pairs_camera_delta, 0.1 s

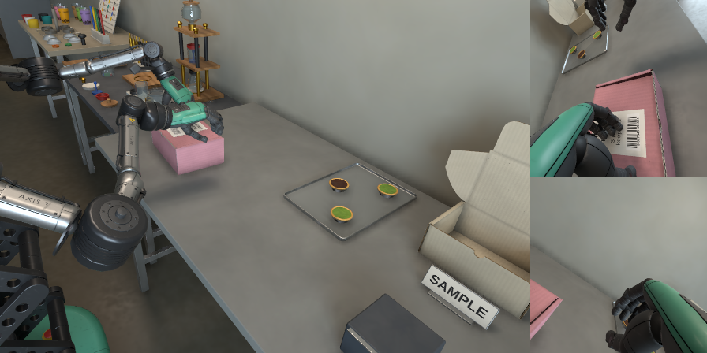R -151 -117 956, 43 53 73, 71 -70 10, 22, tips 15 28 124, 21 65 125, 4 65 125, -12 66 122, -28 68 109. L -288 -179 1151, -19 78 59, -87 -41 26, 54, tips 15 -12 124, 21 -81 125, 4 -81 125, -12 -82 122, -28 -84 109. Base. Camera 594, 5 -84 -54

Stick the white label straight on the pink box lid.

R: position x=+0 y=+0 z=+1 rotation rx=+0.0 ry=+0.4 rz=+0.3 thumb thumb_x=+0 thumb_y=+0 thumb_z=+0 little little_x=+0 little_y=+0 little_z=+0 | L: position x=-1 y=-7 z=-5 rotation rx=+0.0 ry=-0.2 rz=+0.2 grip=+1 thumb thumb_x=+0 thumb_y=+0 thumb_z=+0 index index_x=+0 index_y=-1 index_z=+0 middle middle_x=+0 middle_y=+0 middle_z=+0 ring ring_x=+0 ring_y=+0 ring_z=+0 little little_x=+0 little_y=+0 little_z=+0 | base forward=+0 left=+0 turn_left=+0.0
